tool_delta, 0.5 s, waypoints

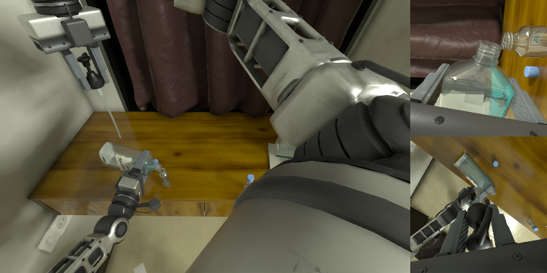R -236 177 345, 0 100 0, 63 0 78, 30. L -194 465 345, 17 0 98, -19 98 3, 79. Base. Head -48 45. Camera 1338, 0 71 71, 100 0 0

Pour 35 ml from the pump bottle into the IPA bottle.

R500500500500500500490 L500500500501500501494 B500500500
